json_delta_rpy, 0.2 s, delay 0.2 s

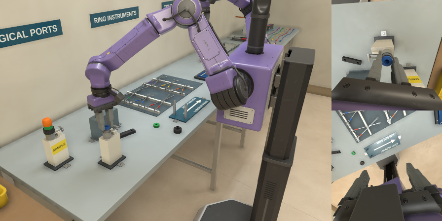R 358 -198 423, 0 0 -100, -34 -94 0, 94. L 466 405 172, 0 0 -100, 33 94 0, 26. Base. Camera -119 1047 671, 41 -78 -47, -89 -46 0

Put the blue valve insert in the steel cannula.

{"left": {"position": {"x": 0.1, "y": 0.0, "z": -2.4}, "grip": 0.45}}
